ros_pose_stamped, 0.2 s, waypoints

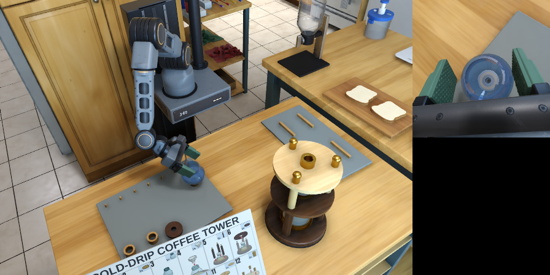R 481 -162 978, 54 61 -58, 75 -66 0, 75. Base. Camera 1201 -455 1837, -65 32 -69, 50 86 -7
pose: {position: {x: 0.4808, y: -0.1616, z: 0.9777}, orientation: {x: -0.810, y: -0.365, z: -0.417, w: 0.190}}
gripper: {position: 0.0753}
base: {forward: 0.0000, left: 0.0000, turn_left: 0.000}

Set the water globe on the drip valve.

pose: {position: {x: 0.4807, y: -0.1616, z: 0.9696}, orientation: {x: -0.812, y: -0.359, z: -0.419, w: 0.188}}
gripper: {position: 0.0353}
base: {forward: 0.0002, left: 0.0000, turn_left: -0.001}
